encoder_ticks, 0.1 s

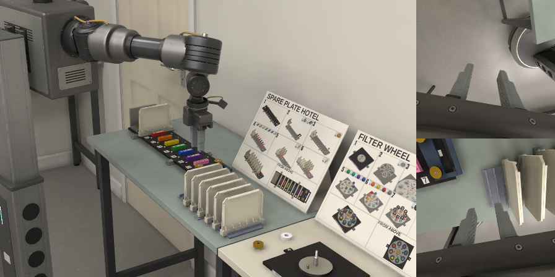R joints 102 77 -121 133 -73 -11 -26, 318 -443 171, 0 1 -100, -18 -98 -1, 30. L joints 106 60 -122 126 -71 -4 -70, 394 391 198, 0 0 -100, -68 -73 0, 40. Torso joints 882. Base. Camera -912 -1887 947, 62 70 -37, 75 -66 0
3211,2924,670,3560,1214,1928,1753,30,3259,2736,660,3484,1239,2007,1248,40,882,0,0,2048

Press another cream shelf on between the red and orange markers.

3206,3024,677,3508,1199,1929,1608,30,3260,2736,660,3482,1238,2009,1247,40,881,0,0,2048
